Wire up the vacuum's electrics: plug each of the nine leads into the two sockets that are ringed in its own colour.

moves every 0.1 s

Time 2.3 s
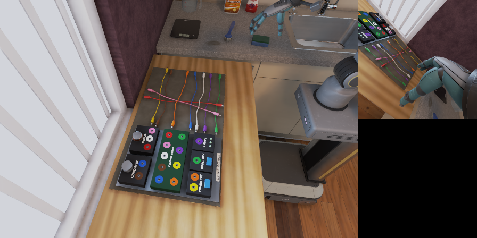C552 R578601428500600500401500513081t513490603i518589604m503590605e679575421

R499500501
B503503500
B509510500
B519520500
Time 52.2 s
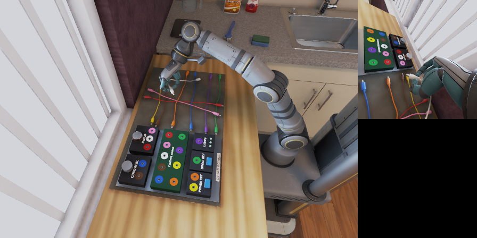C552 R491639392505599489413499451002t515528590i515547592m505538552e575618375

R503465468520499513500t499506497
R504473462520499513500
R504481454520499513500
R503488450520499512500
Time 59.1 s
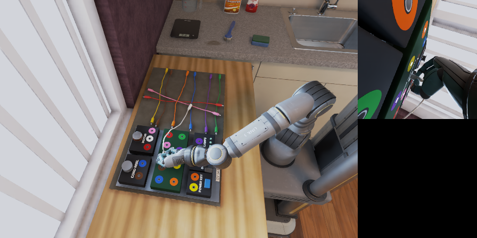C552 R486665340453552571416497446001t512530590i515548593m505538552e595610354

R500499502t501502499i501497499
R500498502t500499500i500501500
R501498501t500498500
R502496499t499497500i499502500
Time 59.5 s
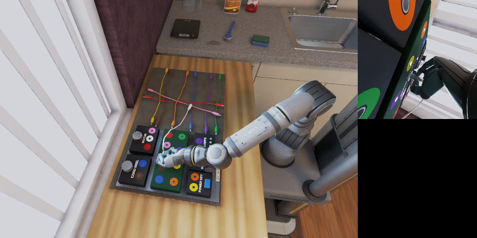C552 R486665340453553571416498446003t512529590i515550593m505538552e595610354

R503493496t500497500i500502500
R506489492t500494501i499507499m500499503
R508487489t501496500m500499505
R508488489t502497500i500504499
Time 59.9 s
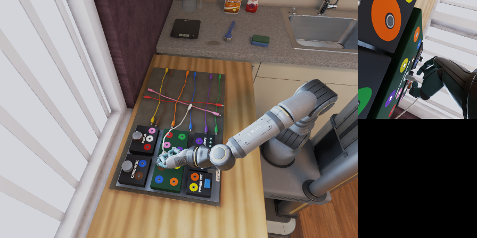C552 R488662338453552571416498446010t512524590i514556592m505537556e596610355

R506491491t502499500m500500505
R503494495i500499500m500500505
R501497498i500499500
Rm500499503
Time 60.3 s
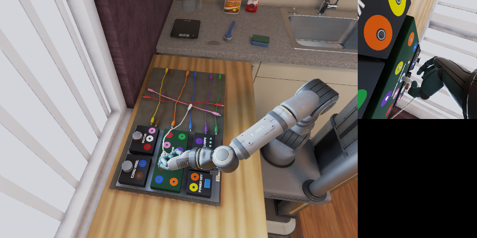C552 R489660336453552571416498446011t514523590i514556592m505537561e597609355

hold
Rm500500501
hold
R500499501
Re502504499
Re503509501
Re504515502
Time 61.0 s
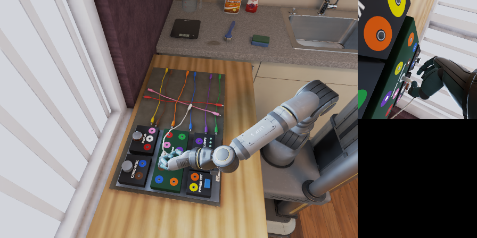C552 R489660336453552571416498446011t514523590i515556592m505537562e598610355

Re504519504
Re504521504
Re503521504
Re503520504
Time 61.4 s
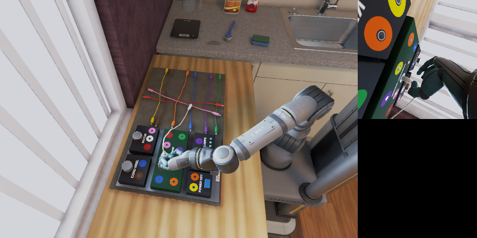C552 R489660336453552571416498446011t514523590i515556592m505537562e599617356

R499500501e502516503
Re501511502
hold
R500500501
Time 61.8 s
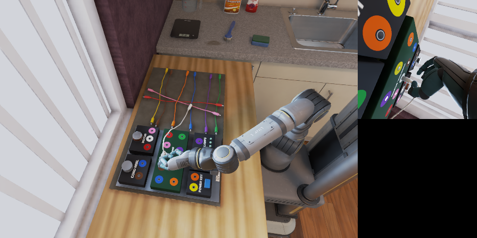C552 R489660336453552571416498446011t514523590i515556592m505537562e599621357

hold
hold
R502489498500501500500
R505477495499503500500
R509465498498507500500
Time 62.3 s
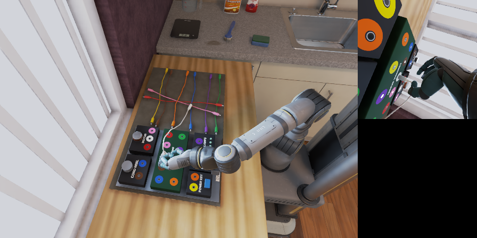C552 R490656335454553572415497448011t514523590i515556592m505537562e599621357

R512462508496511499500
R514473527495515499500
R515488545494518499500
R514501559493521499500
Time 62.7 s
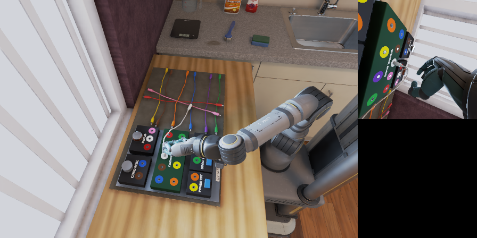C552 R495648344467557575407496463011t514523590i515556592m505537562e601620359

R514506565493521498500
R514508566493522498500
R514509567493522498500
R514509566492522498500
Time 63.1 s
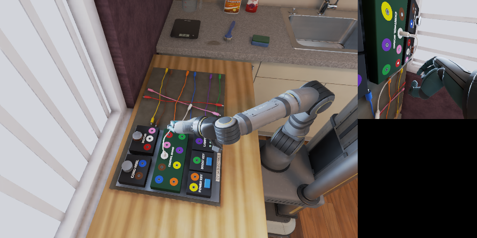C552 R501651365487564576401495487011t514523590i515556592m505537562e605620364

R514509567492521498500
R514509567493521499500
R514510567493521499500
R513516562493521499500
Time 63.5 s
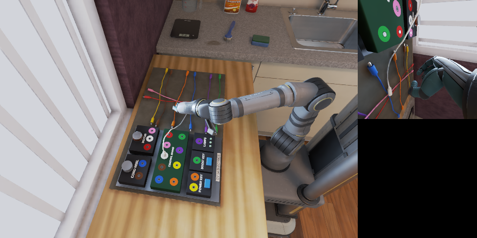C552 R506654387506570571401497511011t514523590i515556592m505537562e607619368

R512523555493520498500
R508534540494517498500
R505539526496513499500
R502536513498508499500
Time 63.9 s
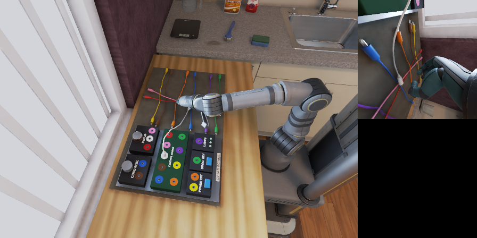C552 R509665399519575564405499530011t514523590i515556592m505537562e604620367

R501528506499505500500
R500517503
R500508501499501500500
hold
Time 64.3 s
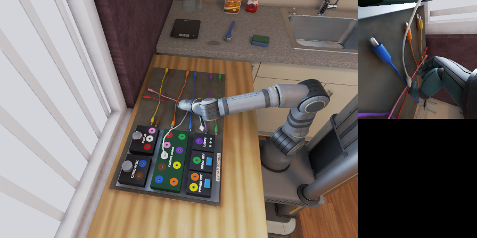C552 R510671400521575563405500533011t514523590i515556592m505537562e602620366

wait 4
R500500500
hold
hold
R500502503499503500500
R501505506498507501500
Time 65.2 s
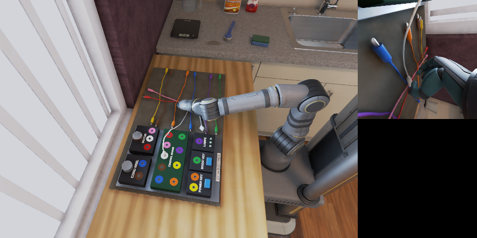C552 R510671400522576562406500534011t514523590i515556592m505537562e602620366

R503508510497512502500
R503510511496514502500
R503511509
R502511506498506500500
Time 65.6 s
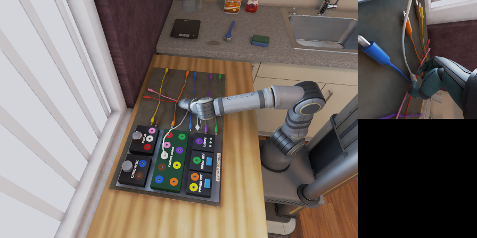C552 R511674403528578556411500546011t514523590i515556592m505537562e599620365

R501509503
R500507502
hold
hold
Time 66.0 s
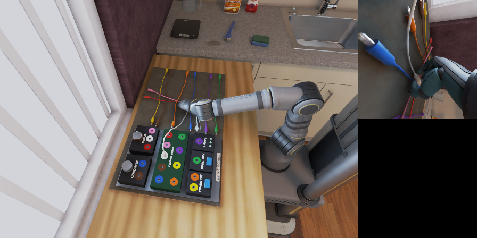C552 R511677403529578555412500547011t514523590i515556592m505537562e598621364

hold
hold
hold
Rt501505500i501495500
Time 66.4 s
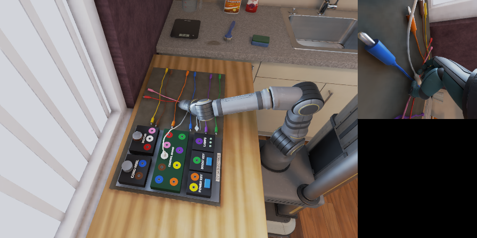C552 R511677403529578555412500547011t514523590i515556592m505537562e598621364

hold
Ri500495500
Rt500502500i500495500
Ri500495500
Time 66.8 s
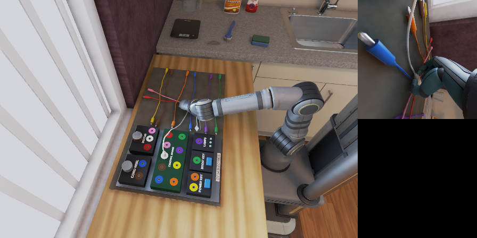C552 R511677403529578555412500547004t515528590i515551592m505537562e598621364

Rt500499500i500499499
Rt500500499i501497498
Rt500504498i501494497m500500498
Rt500506497i501492497m500500497
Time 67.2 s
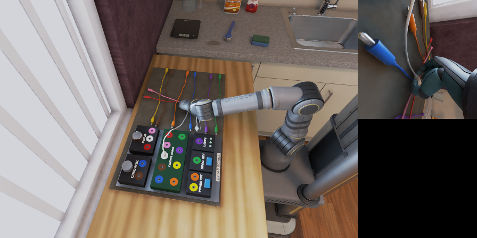C552 R511677403529578555412500547003t514527590i515548591m505537561e598621364

hold
Rt501506498m500500497
hold
Rm500500497
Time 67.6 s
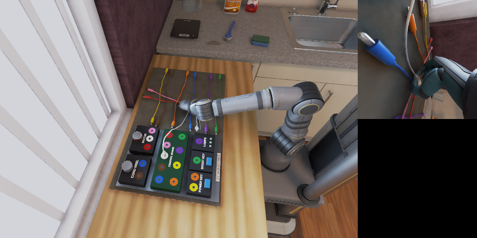C552 R511677403529578555412500547002t514527590i515547591m505537558e598621364

hold
hold
R500496501t501510496i502491495m500500498
R500492501t502513494i503488493m500500498
R500487500m500500498
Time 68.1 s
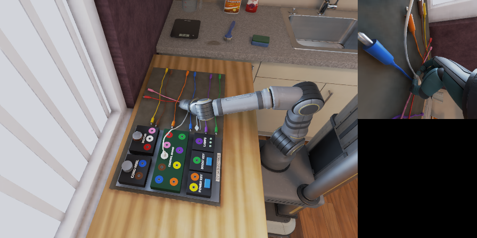C552 R511676403529578555412500547001t514528590i516547591m505537555e598621364

R500485500t502513493i502487492m500501498
R499485500
R499488501
R500492501
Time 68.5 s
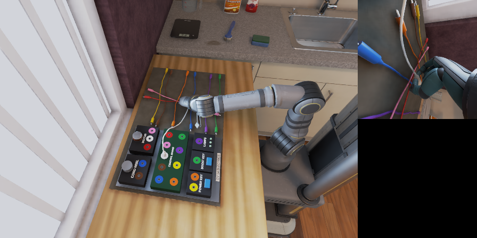C552 R511671403529578555412500547001t515528590i516546591m505538553e599620365

hold
hold
hold
hold
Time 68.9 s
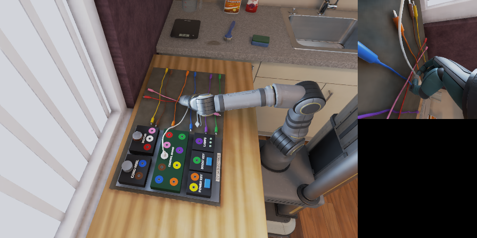C552 R511670403529578555412500547001t515529590i516546591m505538553e599620365

R499492499496500503500
R498483497492501505500
R496472494487501509500
R495464492483501511500
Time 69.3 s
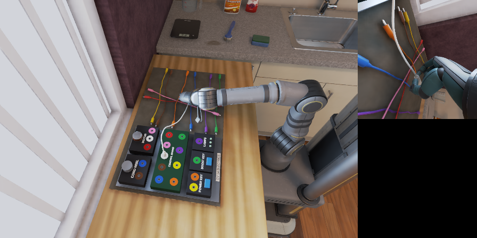C552 R510665402524585547412499548001t515529590i516546591m505538553e601620366

R493461490480501512500
R491461489479502513500
R488466487479502513500
R486471485479502513500
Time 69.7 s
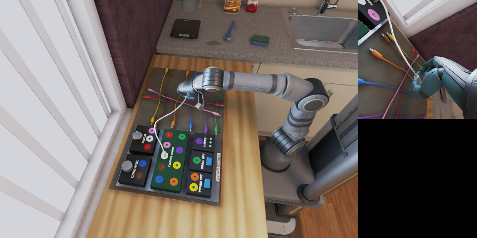C552 R508654398513595528413497550001t515529590i516546591m505538553e603620367

R483478484479501513500
R481482483479501513500
R479485481479502513500
R477487480479502513500
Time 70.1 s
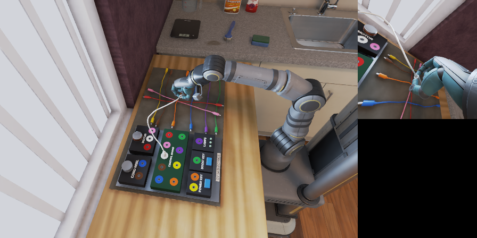C552 R500647390497600502415497552001t515529590i516546591m505538553e601620367

R477489480479502513500
R477491480479502514500
R477494480479502514500
R478497480479502514500
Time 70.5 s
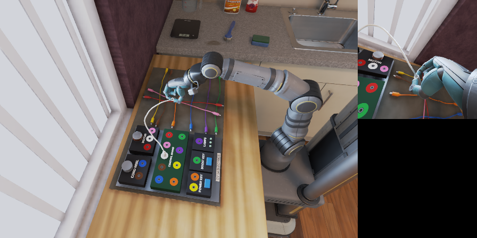C552 R492644383482596479417496555001t515529590i516546591m505538553e599620366

R478501479479502513500
R478504477479501513500
R478509476479501513500
R477514474479502514500
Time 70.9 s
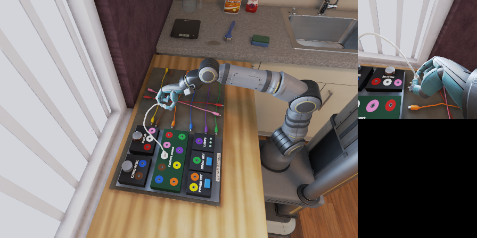C552 R485645375469586460418497557001t515529590i516546591m505538553e598621366

R478519474479502514500
R478523473479502513500
R479526474479502513500
R479527474480502513500
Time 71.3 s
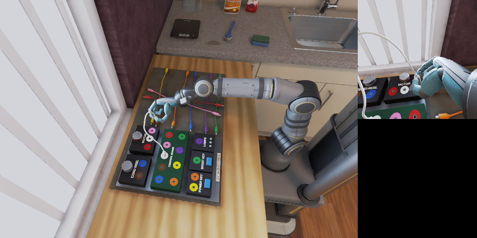C552 R477652364455566440419499559001t515529590i516546591m505538553e598621366

R481525476481502512500
R484522480483502511500
R487517485487502508500e489503494
R491512490491502506500
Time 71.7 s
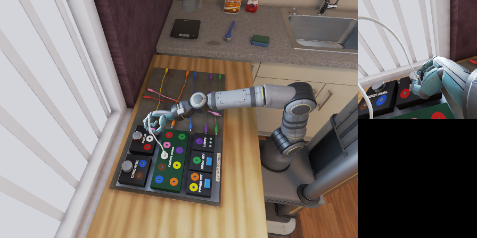C552 R471659357447549431421500561001t515529590i516546591m505538553e594622365

R494506494494501503500
hold
hold
R500500500
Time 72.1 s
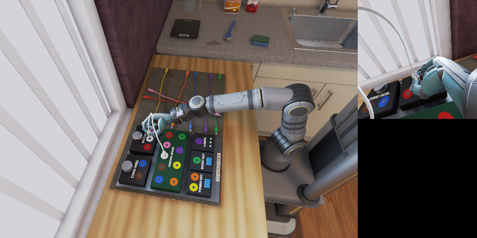C552 R470660356446546429421501561001t515529590i516546591m505538553e592622364

hold
Rt501512495
hold
R500501501
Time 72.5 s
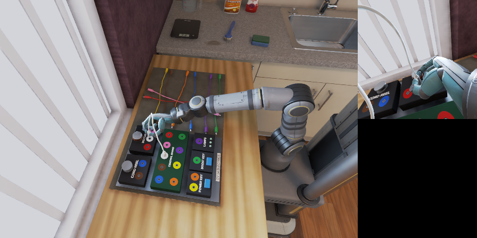C552 R470660356446546429421501561001t514528590i516546591m505538553e592622364

R499504500501500499500
R499506500501500498500
R499508499502500498500
R500507500501500498500
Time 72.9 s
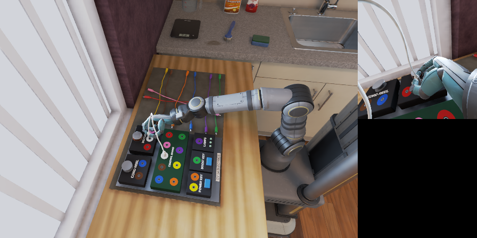C552 R470662356447547430421501561001t514528590i516546591m505538553e592622364

R500506500
R500505500
R499504501
R499504501
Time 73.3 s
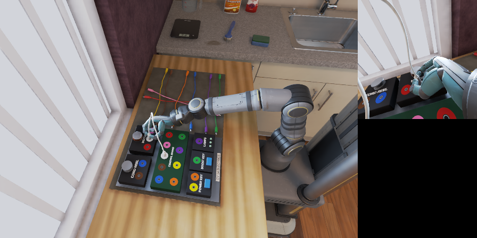C552 R470664356447548430421502561001t514528590i516546591m505538553e591622363

R499504501
hold
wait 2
Rm499498502
Rm499500506
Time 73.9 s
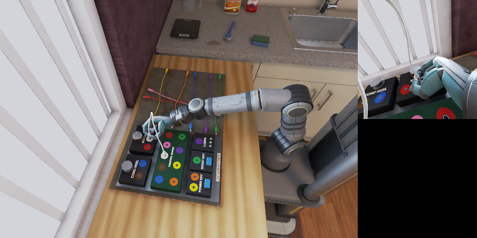C552 R470664356447548430421502561001t515528590i516546591m505537553e591622363

hold
Rm500501506
Rm500500504
Rm500499504
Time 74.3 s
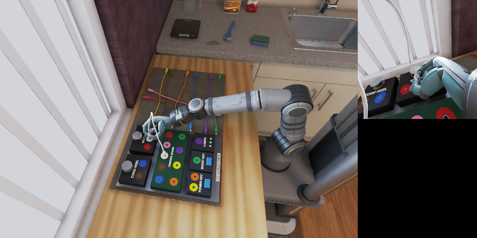C552 R470664356447548430421502561001t515528590i516546591m505537560e591622363

Rm500498503
Rm500498503
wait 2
Rm500499503
Rm500499503
Rm500499503
Rm500499503
Rm500499503
Rm500499503
Rm500499503
hold
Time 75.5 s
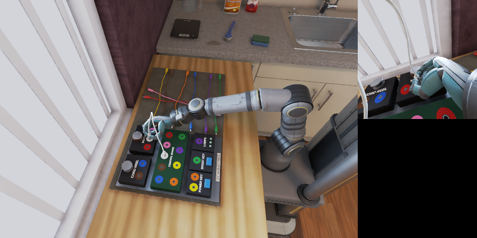C552 R470664356447548430421502561000t515528590i516546591m505532571e591622363

hold
Rm500499504
hold
Rm500500504
Rm500501505
Rm500502505
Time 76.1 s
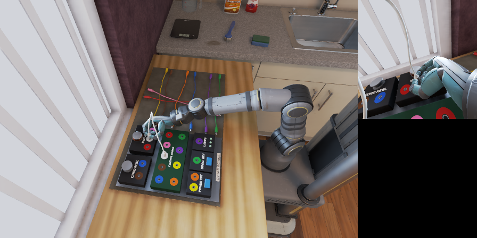C552 R470664356447548430421502561000t515528590i516546592m505530574e591622363

Rm500502506
hold
hold
hold
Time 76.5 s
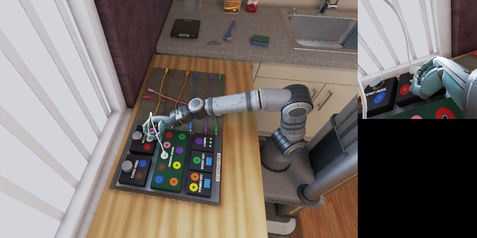C552 R470664356447548430421502561000t515528590i516547592m505531576e591622363

Rm499500506
hold
Rm499500506
Rm500502507
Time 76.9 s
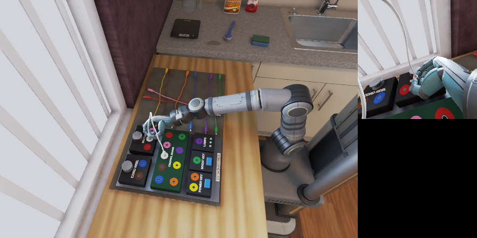C552 R470664356447548430421502561000t515528591i516546592m504529579e591622363

Rm500503507
Rm500504508
hold
hold
